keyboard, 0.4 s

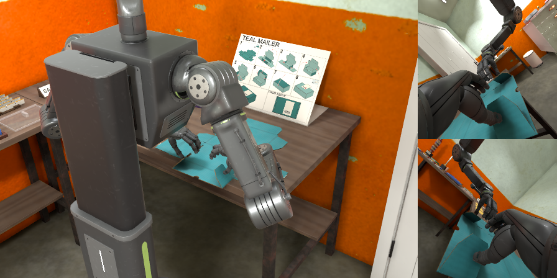R 6 824 1219, -37 84 39, -59 -54 60, 53, tips 12 7 105, 18 72 105, 3 72 105, -10 73 102, -23 73 92. L -98 824 1292, 49 84 -23, -76 54 36, 54, tips 12 -7 105, 17 -73 105, 4 -73 105, -10 -73 102, -23 -74 92. Base. Camera 879, -2 51 86, 100 3 0

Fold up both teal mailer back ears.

R> d72 r11 w9 k1 e4 l1 L> a15 r10 w71 q3 j1 thumb 0 1 -1
